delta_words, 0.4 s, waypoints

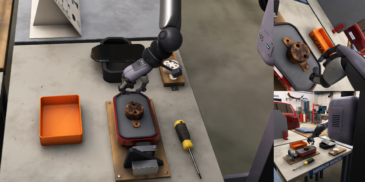R 36 880 970, -5 100 -1, -95 -5 -31, 9, tips 14 24 91, 15 54 92, 5 36 62, -8 34 55. Base. Camera 969, 4 67 74, 100 -6 0

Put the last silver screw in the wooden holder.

R right 1 down 33 near 5 tipaway 0 open 1t500499500i500500500m500500500r500500500 B500500500
